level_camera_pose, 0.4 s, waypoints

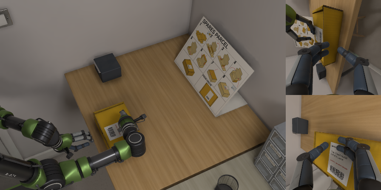R -62 1263 866, 1 73 68, 54 57 -62, 21, tips 0 -21 145, 12 20 146, -12 14 144. L -242 1287 772, 78 51 37, -46 86 -22, 21, tips 0 19 145, 12 -18 147, -12 -19 146. Base. Camera 2121, 0 78 63, 100 0 0
R484816466501573568554557438021t500500500i500500500m500500500 L440822443578551537454586478021t500500500i500500500m500500500 B500500500

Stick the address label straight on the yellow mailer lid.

R483808466502573568555556438066t500483500i500518500m500540501 L439822444578551537454586478058t500520500i500481500m500481500
